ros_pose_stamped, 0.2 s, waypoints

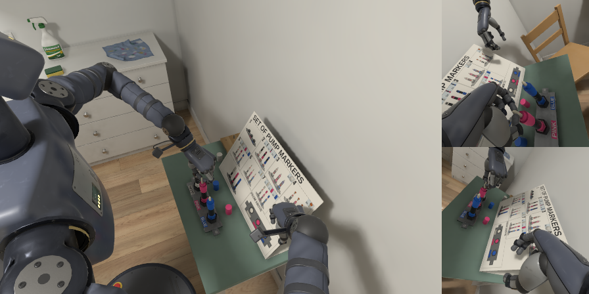R 519 -157 203, 0 0 -100, 34 94 0, 45, tips 15 16 124, 23 77 125, 6 77 125, -10 40 66, -22 40 60. L 407 129 145, 3 -7 -100, -50 86 -8, 0, tips 18 -35 106, 19 -54 107, 7 -45 63, -10 -43 56, -22 -42 51. Camera 243 -423 929, 26 63 -73, 91 -41 -3
right_pose: {position: {x: 0.5191, y: -0.1568, z: 0.2026}, orientation: {x: 0.173, y: 0.985, z: 0.000, w: 0.002}}
right_gripper: {position: 0.0455}
right_thumb: {thumb_x: 0.0149, thumb_y: 0.0163, thumb_z: 0.1242}
right_index: {index_x: 0.0235, index_y: 0.0767, index_z: 0.1253}
right_middle: {middle_x: 0.0064, middle_y: 0.0768, middle_z: 0.1254}
right_ring: {ring_x: -0.0096, ring_y: 0.0404, ring_z: 0.0655}
right_little: {little_x: -0.0216, little_y: 0.0395, little_z: 0.0595}
left_pose: {position: {x: 0.4068, y: 0.1289, z: 0.1450}, orientation: {x: -0.261, y: 0.965, z: -0.039, w: 0.005}}
left_gripper: {position: 0.0000}
left_thumb: {thumb_x: 0.0175, thumb_y: -0.0355, thumb_z: 0.1058}
left_index: {index_x: 0.0189, index_y: -0.0539, index_z: 0.1074}
left_middle: {middle_x: 0.0067, middle_y: -0.0451, middle_z: 0.0625}
left_ring: {ring_x: -0.0100, ring_y: -0.0426, ring_z: 0.0558}
left_little: {little_x: -0.0220, little_y: -0.0422, little_z: 0.0507}

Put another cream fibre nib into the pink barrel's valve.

right_pose: {position: {x: 0.5191, y: -0.1569, z: 0.2026}, orientation: {x: 0.172, y: 0.985, z: 0.000, w: 0.002}}
right_thumb: {thumb_x: 0.0150, thumb_y: 0.0164, thumb_z: 0.1243}
right_index: {index_x: 0.0239, index_y: 0.0765, index_z: 0.1253}
right_middle: {middle_x: 0.0064, middle_y: 0.0767, middle_z: 0.1253}
right_ring: {ring_x: -0.0096, ring_y: 0.0404, ring_z: 0.0652}
right_little: {little_x: -0.0212, little_y: 0.0395, little_z: 0.0589}
left_pose: {position: {x: 0.4073, y: 0.1289, z: 0.1446}, orientation: {x: -0.261, y: 0.965, z: -0.039, w: 0.005}}
left_thumb: {thumb_x: 0.0184, thumb_y: -0.0422, thumb_z: 0.1026}
left_index: {index_x: 0.0198, index_y: -0.0486, index_z: 0.1043}
left_ring: {ring_x: -0.0105, ring_y: -0.0421, ring_z: 0.0565}
left_little: {little_x: -0.0215, little_y: -0.0418, little_z: 0.0509}
